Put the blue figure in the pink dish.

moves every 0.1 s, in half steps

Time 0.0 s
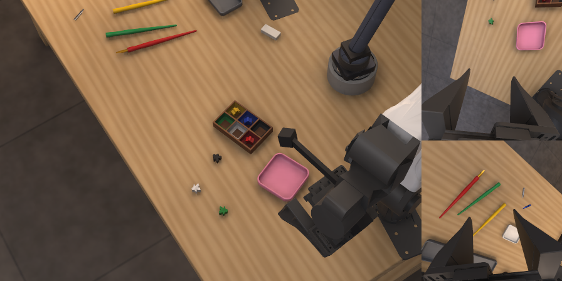C561 R431788499469593480406474523075 L509776369463593504571526565075

hold
L498500503498504499500
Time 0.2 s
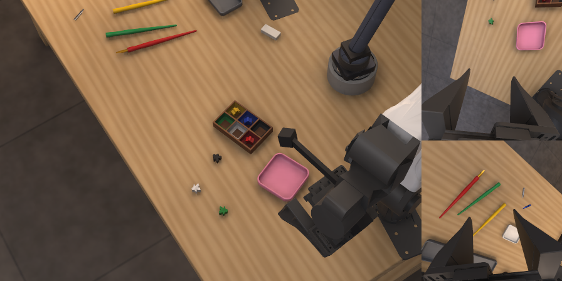C561 R431788499469593480406474523075 L509776369463593504571526565075

L496502509494510498500
L492504523487524498500
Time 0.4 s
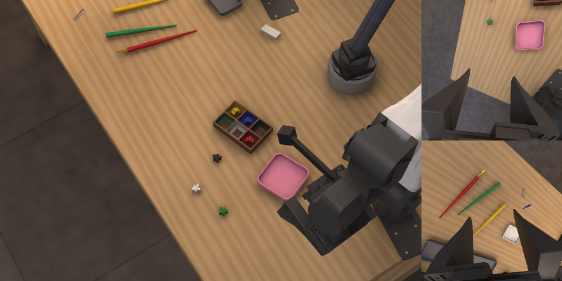C561 R431788499469593480406474523075 L509776371464593504574527561075

L486506539481540497500
L479512556473554496500
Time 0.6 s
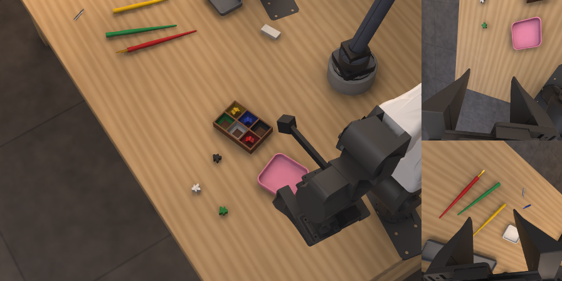C561 R431788499469593480406474523075 L507777375465594503583529548075

L473518571466562496500
L471524579463568497500
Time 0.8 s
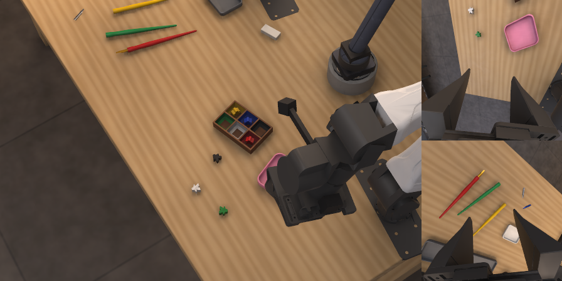C561 R431788499469593480406474523075 L504778382466594499591533526075

L470528584463570497460
L471530582464568500460
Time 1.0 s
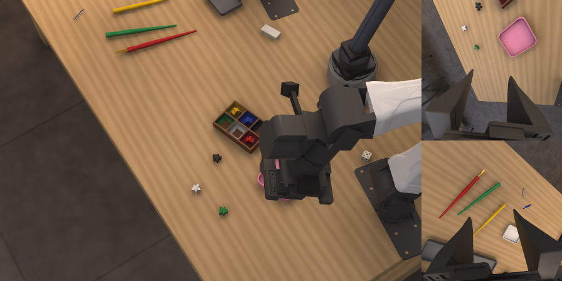C561 R431788499469593480406474523075 L501781390466594496594534500053

L472532585463568501460
L472534585464568503474
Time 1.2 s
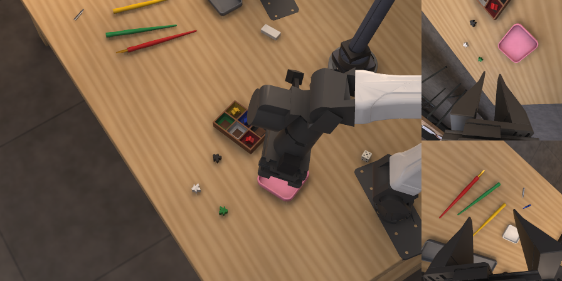C561 R431788499469593480406474523075 L499783398464593493591534475017

L473536583463568504500
L474536584464570507500
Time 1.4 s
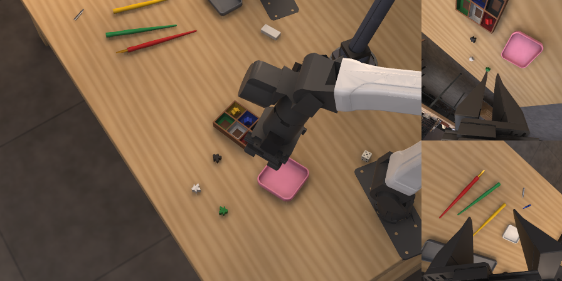C561 R431788499469593480406474523075 L496787406460591490582531452017

L474536584463570509500
L475538580463570511500
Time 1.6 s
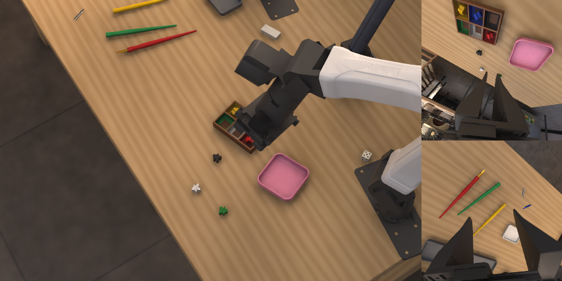C561 R431788499469593480406474523075 L494791414455589489568526431017

L476538578464570514500
L479538570464572517500
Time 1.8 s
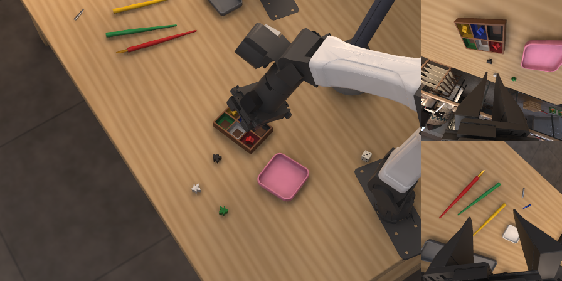C561 R431788499469593480406474523075 L491794421448585491548520415017

L483540564463572519500
L487540551465566520500
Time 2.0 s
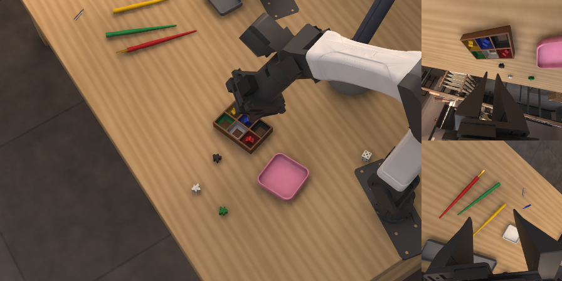C561 R431788499469593480406474523075 L490797427441580494526512404017

L491534538472556517500
L493526524478542514500
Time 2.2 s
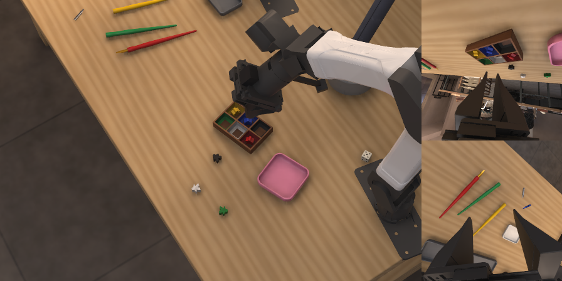C561 R431788499469593480406474523075 L489800430436577498509505400017

L495516514486528510500
L497510508491516506500
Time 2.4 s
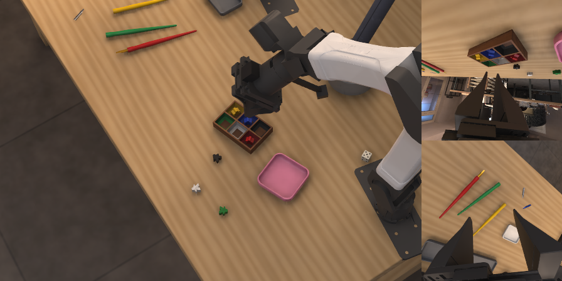C561 R431788499469593480406474523075 L488801432434575501501501400017

hold
hold
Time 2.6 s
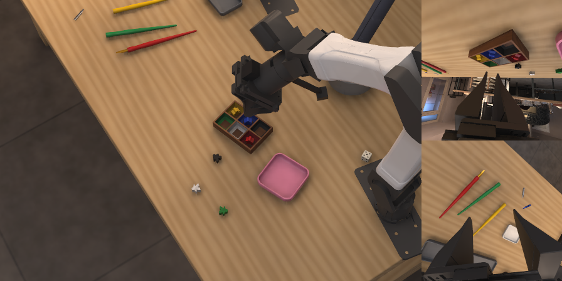C561 R431788499469593480406474523075 L488801432433574501499501400017

L501506498
L502512501
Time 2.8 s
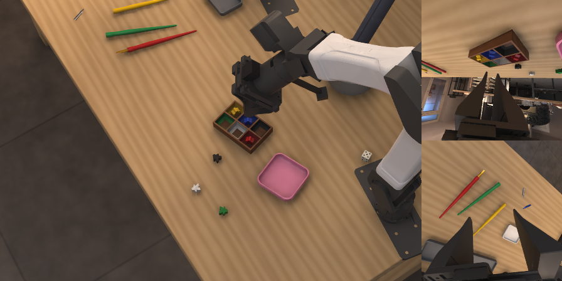C561 R431788499469593480406474523075 L488802432433574501499501400017

L501520503500500500500
L499530504
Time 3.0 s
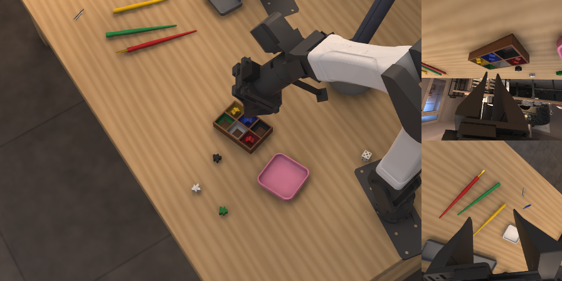C561 R431788499469593480406474523075 L488804432433574501499501400017

L501536506
L499538504
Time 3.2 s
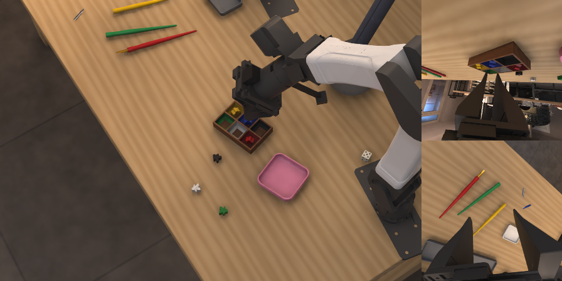C561 R431788499469593480406474523075 L489807433433574501499501400017

L501534503
L500528500
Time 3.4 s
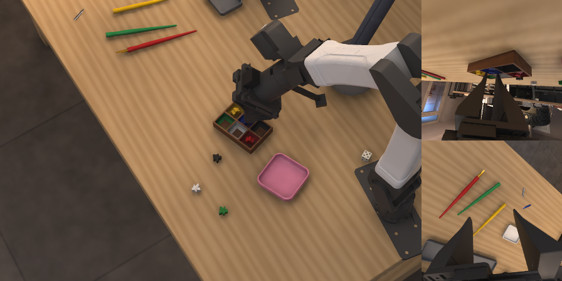C561 R431788499469593480406474523075 L488810433433574501499501400017

L500522500
hold
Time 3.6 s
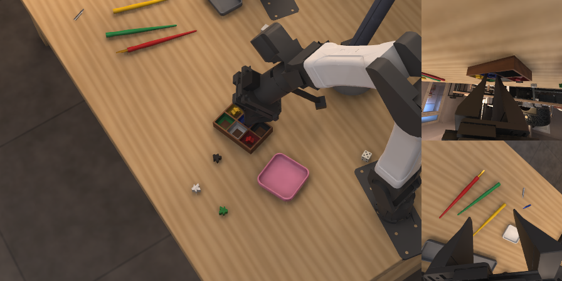C561 R431788499469593480406474523075 L488811433433574502499501400017

hold
hold
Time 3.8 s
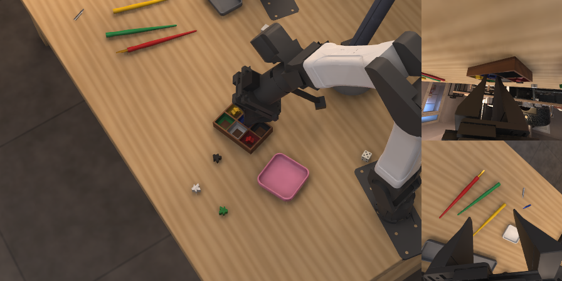C561 R431788499469593480406474523075 L488811433433574502499501400017

L501504498500498500484
hold
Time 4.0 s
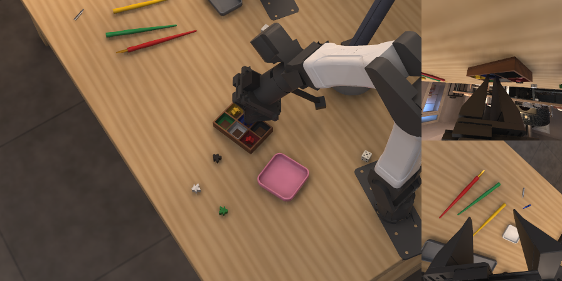C561 R431788499469593480406474523075 L488811433433574501499501400010

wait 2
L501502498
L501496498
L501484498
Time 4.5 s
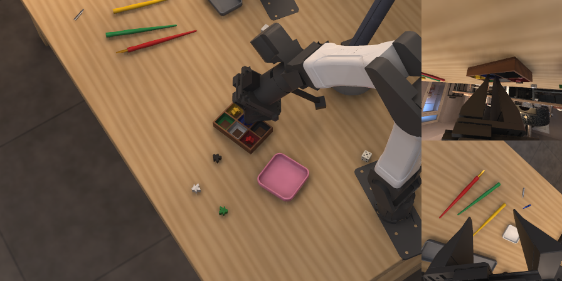C561 R431788499469593480406474523075 L488811433433574501499501400009

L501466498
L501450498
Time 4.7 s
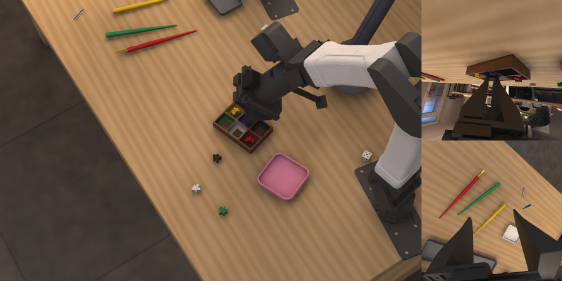C561 R431788499469593480406474523075 L489810433434575501499500400009

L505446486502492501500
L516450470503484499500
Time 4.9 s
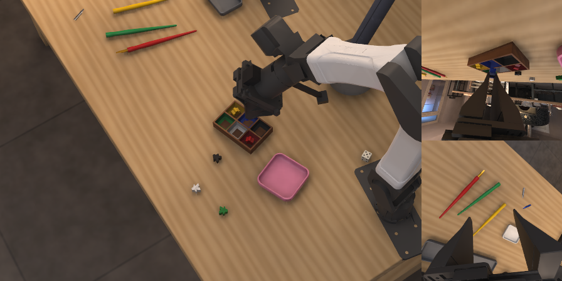C561 R431788499469593480406474523075 L489805432433575500501501400010

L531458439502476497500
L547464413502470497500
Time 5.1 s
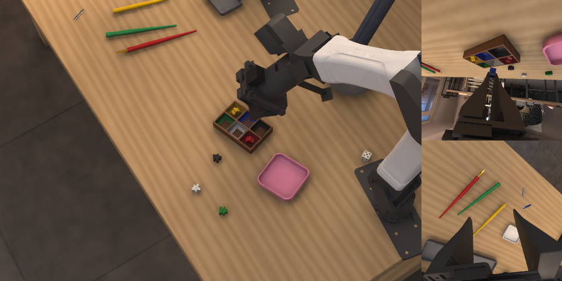C561 R431788499469593480406474523075 L491801427434575496508502400010

L556478396501466498500
L560496391501466498500
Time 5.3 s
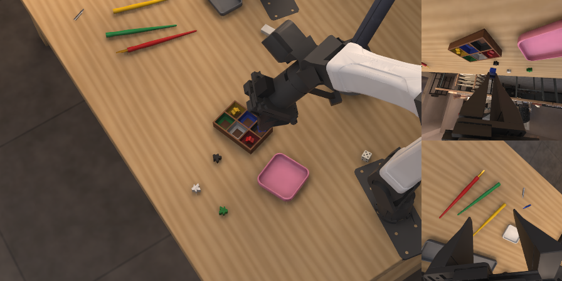C561 R431788499469593480406474523075 L496797418435576490518503402010

L553514403502468497500
L543522423502472497500
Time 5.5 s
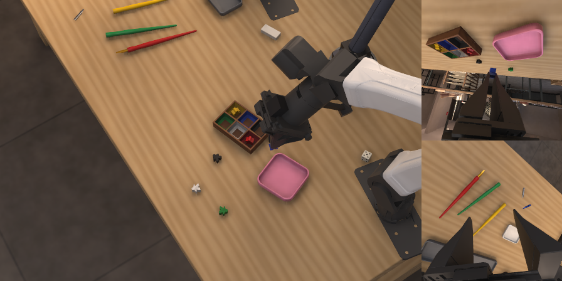C561 R431788499469593480406474523075 L501798408437576484528503404009

L526522450501480498500
L516520470500486500500
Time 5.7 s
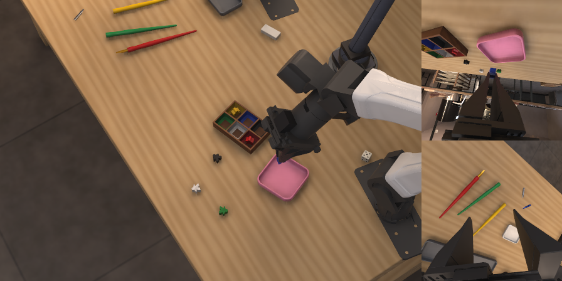C561 R431788499469593480406474522075 L504800403439577480535504406009

L508512484
hold
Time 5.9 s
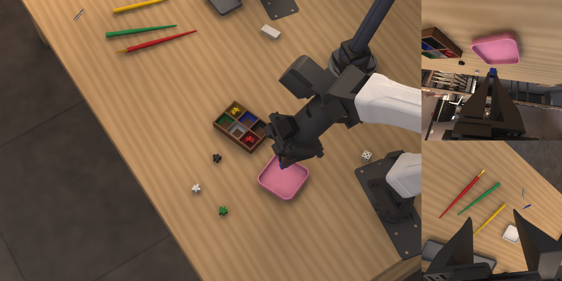C561 R431788499469593480406474523075 L505802401440577479537503407009

hold
hold
L499512497
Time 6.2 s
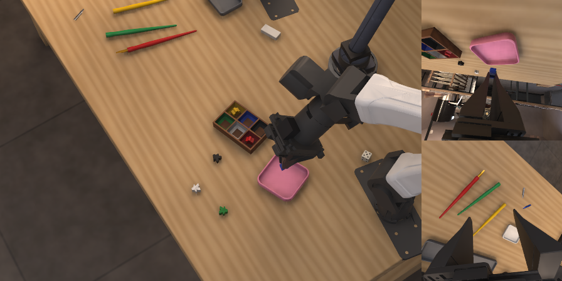C561 R431788499469593480406474523075 L505802401440577479537503407009

L499524497
L499536497
